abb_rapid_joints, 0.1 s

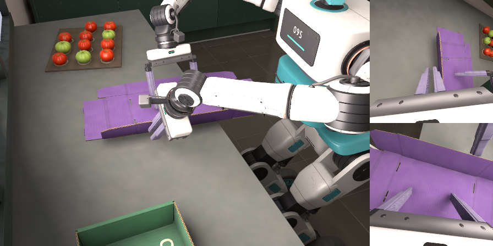R joints 104 32 -105 88 -59 67 -49, 491 -55 19, -6 42 -91, 99 14 0, 127. L joints 111 39 -114 84 -57 51 43, 593 120 50, 26 -49 -83, 9 -84 53, 12. Torso joints 214. Base. Camera 689 837 673, -19 -75 -63, -97 24 0
T_ROB_R: MoveAbsJ [104.4,32.5,-104.7,88.4,-59.0,66.6,-49.2], vmax, fine, tool0;
T_ROB_R: g_MoveTo 127.4;
T_ROB_L: MoveAbsJ [111.2,39.4,-114.3,84.1,-56.7,51.0,42.8], vmax, fine, tool0;
T_ROB_L: g_MoveTo 12.3;
Set_torso [213.9];
Set_base [0.0,0.0,0.0];

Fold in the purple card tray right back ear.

T_ROB_R: MoveAbsJ [103.5,32.4,-105.5,89.3,-60.1,65.3,-49.0], vmax, fine, tool0;
T_ROB_R: g_MoveTo 128.0;
T_ROB_L: MoveAbsJ [111.3,30.9,-117.1,74.1,-61.5,53.5,44.1], vmax, fine, tool0;
T_ROB_L: g_MoveTo 23.4;
Set_torso [213.1];
